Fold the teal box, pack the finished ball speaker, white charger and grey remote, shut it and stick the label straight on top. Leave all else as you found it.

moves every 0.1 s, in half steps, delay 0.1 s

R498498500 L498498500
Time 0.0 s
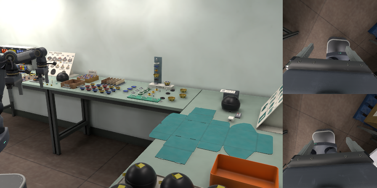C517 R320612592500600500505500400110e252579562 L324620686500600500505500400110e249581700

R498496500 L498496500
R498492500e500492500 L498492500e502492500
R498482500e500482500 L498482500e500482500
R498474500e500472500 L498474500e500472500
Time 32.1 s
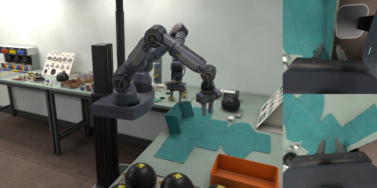C517 R584625558508598517410514459023e515525565 L552637635500600500410500544045e563529694

R490494490513534507500 L513562494500498500460
R490494490513536507500 L529544485500500500460
R492494490511534506500 L531530486500500500460
R492494490511534508500 L527522489500500500460
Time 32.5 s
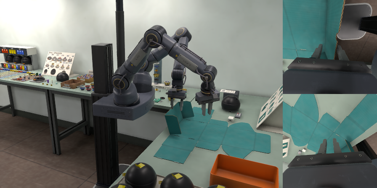C517 R582625556508597524402512482021e514525563 L555649634500600500410500543046e568536688

R493496493513534509500 L516512493498500498469
R493498493514536511500
R494498491512534510500 L498500502500500500500
R494498491512532510500 L498498502
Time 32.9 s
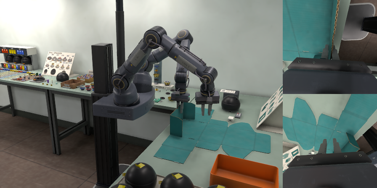C517 R581624554508595529400507505021e514526561 L559653632500600500410500543010e570539686

R496498491512534510500
R497498493512534510500
R497500493514534513500 L499492504496500501500
R495500493514532513500 L501484506491500504500
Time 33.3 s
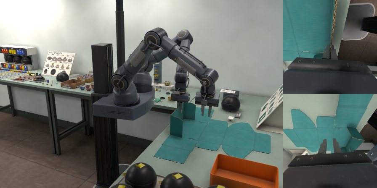C517 R580624552509593537406496534021e515528560 L559653632500600500410500543002e570539686

R498500491512532512500 L504474509484500507500
R500502492511532514500 L504466511480500510500
R499502494513532515500 L504464513478500510500
R499502494513532515500 L504466513478500510500
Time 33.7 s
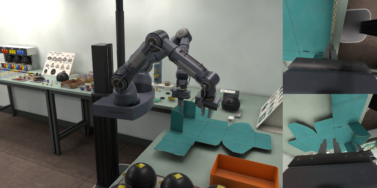C517 R580624550509590543418482554021e517530558 L560648633495599490410500544002e570537697

R500504492513532517500 L504472509482500509500
R502504492513532517500 L503480507488500508500
R503504493513530517500 L499490504493500505500
R501506494513530517500 L498496502
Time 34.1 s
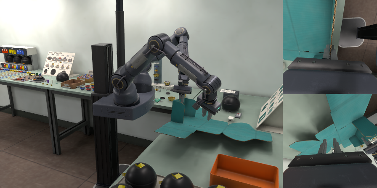C517 R581625548510586550437467570021e519534556 L561642635489597478410500544002e568536710

R502506492513530517500
R503506493513530519500
R505506495513530519500 L498500500496500501500
R505508495513528519500
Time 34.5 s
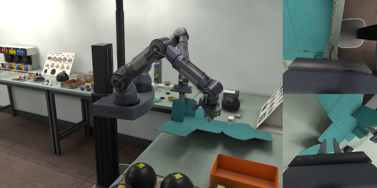C517 R581627546510582556459452578021e522538554 L561641636489597478410500544002e568536710

R505508493514528521500
R507510493514528521500
R507510493512528521500
R507510493512528521500 L498498502
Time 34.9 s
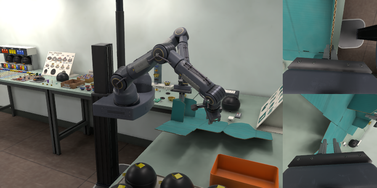C517 R583629544510578562484440578021e525544552 L561642636489597477410500543002e568536711

R507510493514528523500
R509512494514528523500
R509512496512524521500
R507510495512522521500
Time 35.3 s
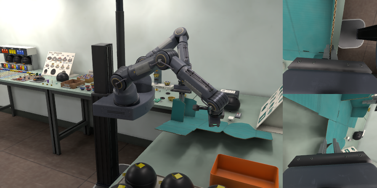C517 R585631543511574567508433573021e528551550 L561641636489597476410501543002e568536711

R507506497511520516500
R504504499506514511500
R502502500503506505500
hold
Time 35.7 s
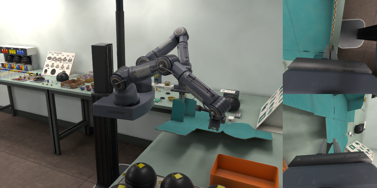C517 R587634542511569571530429564021e529557548 L561641636489597477410500544002e568536711

hold
hold
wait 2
R497496504
hold
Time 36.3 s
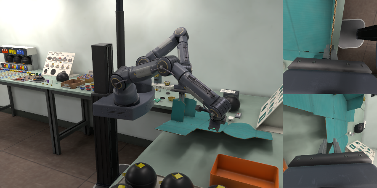C517 R587634542512569571531429564021e529558548 L561641636489597477410501544002e568536711

R498498502
hold
hold
R496516499
R494540497
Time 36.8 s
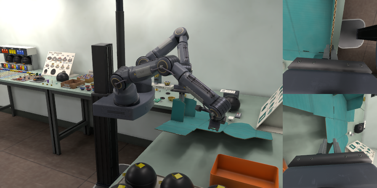C517 R587634542512569571531429564021e529557548 L561641636489597477410501544002e568536711

R495564493502500498500
R495576493505500497500
R498572502505500497500
R505558515505500497500
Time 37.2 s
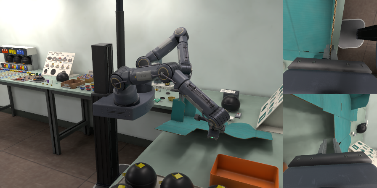C517 R587644540512568572530428563021e531567545 L561641636489597477410500544002e568536711

R514536533507500497500
R520516545509502496540
R519484540509502496540
R512458531509500494540
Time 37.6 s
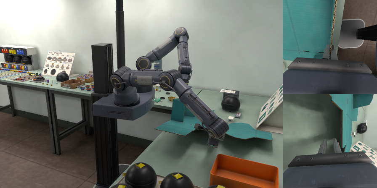C517 R589656546514563576528424558021e532575545 L561641636489597477410500544002e568536711

R510448524512500492540
R509452526514500492540
R514466535516500493527
R518482542516500493500
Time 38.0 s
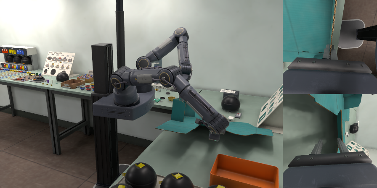C517 R592647551517556581525418551058e532570545 L561642636489596476410500543002e568536711

R520496545513498494500
R520504545511498494500
R518508544509500494500
R518512542509500494500
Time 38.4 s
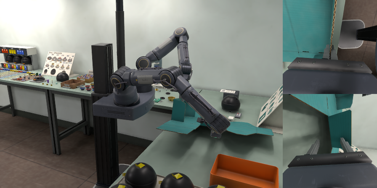C517 R596645560519546587521412543070e533572546 L561642636489596476409500542002e568536711

R519514540509500494500
R517516540511500496500
R515514538511500496500
R512512533511500494460
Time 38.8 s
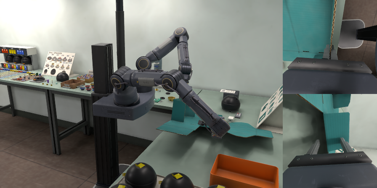C517 R600648569520539590517408536070e535577548 L561642636489597476409500542002e568536711

R509510526511500494460
R508508522511500494460
R506506520509498494500
R503506519509498496460
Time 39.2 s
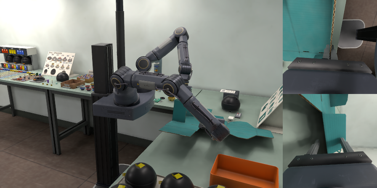C517 R603651574523530593514405527066e536583548 L561642636489597478408499540002e568536710

R499504514507498497460
R498502508502496500462
R497500506
hold
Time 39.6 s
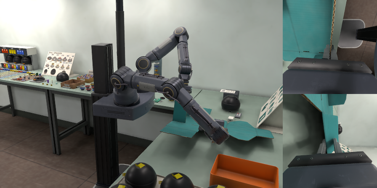C517 R604652576524525594511403523017e536587548 L561642636490597478408499539002e567535710

R497498506500498500500
hold
hold
R497506506497496495500 L495502493498512498500e508510491
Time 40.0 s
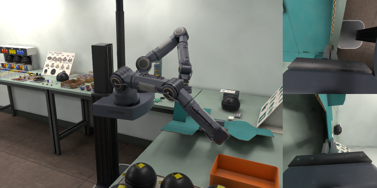C517 R604651576524524594510403522006e536587548 L561642636489597477408499539002e568536711

R495512503498496487500 L492508488503512494500e511510476
R493516503498494477500 L491514484507512493500e512508460
R493516503498494469500 L489518482510512492500e511508445
R491520502497494465500 L489522482512512490500e510510437
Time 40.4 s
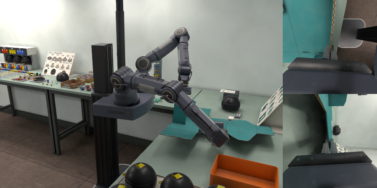C517 R604653575524521595500402521006e536591548 L561644635491598481408499539002e569536706

R489524504497494465500 L489524482516510489528e509512432
R489526504497496465500 L491526482516512489500
R487526506495498464500 L493526482516512491500
R486514508488498465500 L495520485514510492500
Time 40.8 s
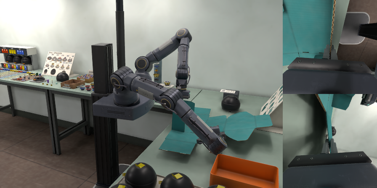C517 R602658574525511596473405518006e534601547 L559649632496600492408500539003e570537693

R485504503487500463500 L495516495511506494500
R485492505483500462500
R484482507479502463500 L498500502
R484478511476502465500 L500482502
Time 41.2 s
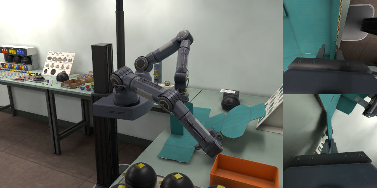C517 R599659575526509596452415521006e532599545 L558652629500600500410500543030e570539684

R482482511476502465500 L500460502
R480484510476502467500 L502430502
R480484510476502467500 L503414507498496502470
R480486510474502466500e489442492 L513430517491486504500
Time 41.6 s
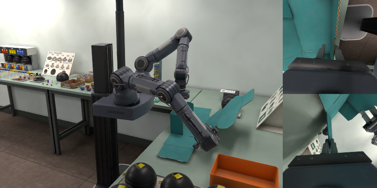C517 R595655577530512595432433530006e529587540 L558647630500600500410500544030e567535688

R479488512474502466500e485446491 L525460527484476507500
R479490512474502466500e480452488 L532482533480470508500
R479492514474504466500e478454488 L532490533480470510500
R477494514474504466500 L532492533480468510500
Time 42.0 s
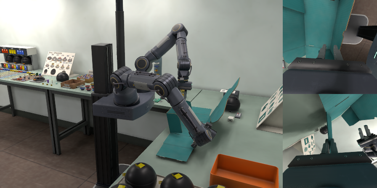C517 R590651580534515593417459537006e525578537 L563634634497599490404500529018e563529703

R479496512473506468500 L531494530480470510500
R479500512473506468500 L531494528481470513500
R482502511473506468500 L531494528481470513500
R484504509474506466500 L531496528481472515500
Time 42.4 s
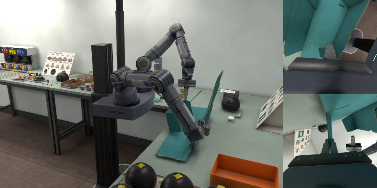C517 R584649583538517591410485540006e520573534 L570633640493596474400494507000e561529717

R486504510473508468500 L527498528482472517500
R486506510474508466500 L528498526482472517500
R485508505474510466500 L528498524482472517500
R485510505474510466500 L528498524482472519500
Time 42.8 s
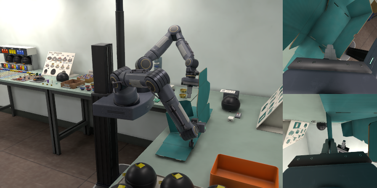C517 R580649585542517589409513540006e515572531 L576632646489591459402482487000e559534730

R487512504473508468500 L526500523482474521500e500544555
R497516504476508477500 L526502523484474521500e500546551
R510514502477508492500 L526502523483474523500
R521510498486508508500 L524502521483476523500
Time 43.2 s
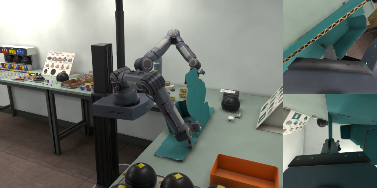C517 R576650586546513588414532540007e511574528 L582632651486582445411465471000e558542741

R530504492492508519500 L523504521483478523500
R535500488497508526500 L523504521485478524500
R536496482501508527500 L523504519485478526500
R534498480505506529500 L521504516485478528500
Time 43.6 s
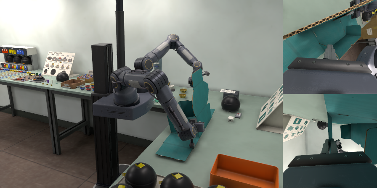C517 R581650585544517588411520541006e514573530 L588633655483572433425446462000e558551749

R532498482507506530500 L519506516485480528500
R518500489501506518500 L519508516485482528500
R507500495495506507500 L519510516486482530500
L517510516486482530500
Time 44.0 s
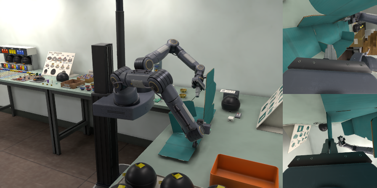C517 R586649582541518590409500541006e519573534 L593635659480559422444428459000e558561755

L518510514486484530500
L518510512486486530500
L518512512486486532500
L516512511486486530500
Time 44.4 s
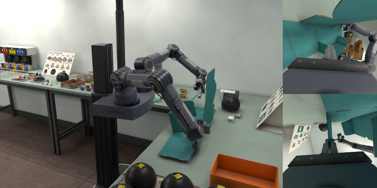C517 R586649582541518590409499541006e519573534 L597637662478546414467413462000e559571757

L514512511488488528500
L511510508492492521500
L507506505493494513500
L502502502497498507500
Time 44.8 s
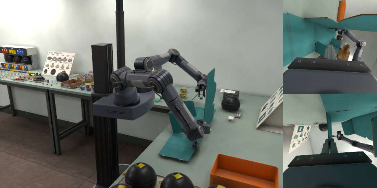C517 R586649582541518590409499541006e519573534 L601640664477533408489406469000e560580758

L500500500499498504500
hold
L498498500500500500500
hold
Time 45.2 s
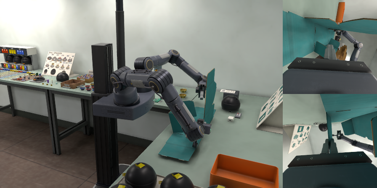C517 R586649582541518590409499541006e519573534 L601640665478531408493405470000e560581758

hold
L510510500
L525524499
L546544495500498500500
L563556492500496500500
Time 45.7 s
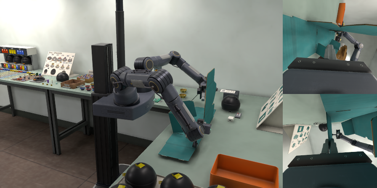C517 R586649582541518590409499541006e519573534 L605644664477531408493405470000e561584756

L577550482500496500500
L583536471
L577518458
R500502498 L567506450
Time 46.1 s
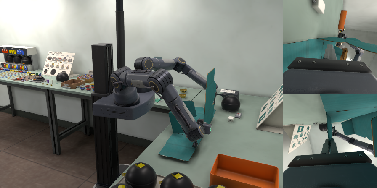C517 R586649582540518590409499541006e519573534 L622654660479530407494405470000e571595744

L527498446
L485496448e504504491
L461496458
L450498474
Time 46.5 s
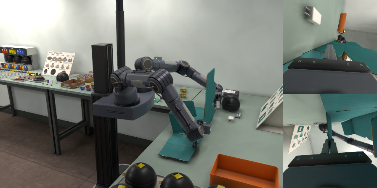C517 R586649582541518590409499541006e519573534 L626654649479531407494405470000e576599734

L444498493
L440498507
L431498499
L425500486
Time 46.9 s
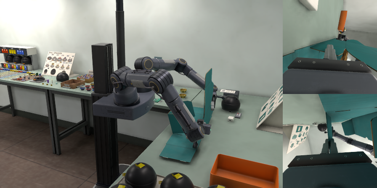C517 R585649581538518591408500539006e519573534 L615654648481531407494405470000e572596741

L424500471
L423500457
L422500440
L421500424
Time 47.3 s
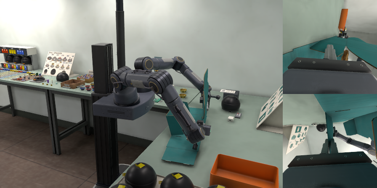C517 R584649579536518592407499536007e519574533 L605654646483532407493405469000e568593748

L464500434
L489500441
L504500448
L513498462
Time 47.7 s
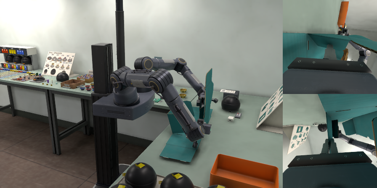C517 R586649582539518590408499540006e520573534 L597654632480531407494405470000e572596743

L512498480
L503498493
hold
hold
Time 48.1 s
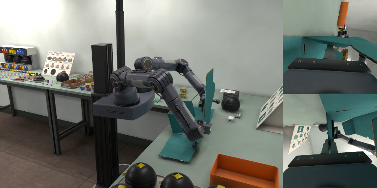C517 R586649582540518590409499541006e519573534 L599654627479531407494405470000e574596738

hold
L499500518
L497500536
L498498555
L498496563502502498500
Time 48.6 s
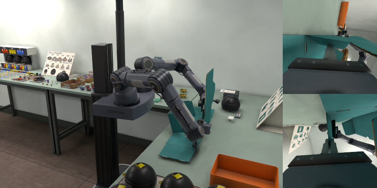C517 R586649582540518590409499541006e519573534 L599654629479531407494405470000e573596741

L497490569509508496500
L495482568513514494500e490448520
L497472569520520494500e494438511
L498468565524524492540e498424498
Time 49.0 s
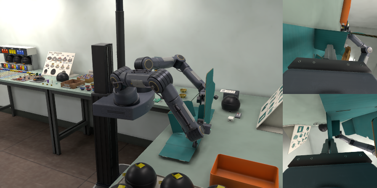C517 R586649582540518590409499541006e519573534 L599652644476536410490407465000e569588747

L495470546527518487540
L491476527528510483540
L486478508526502479540
L484484497527496477540
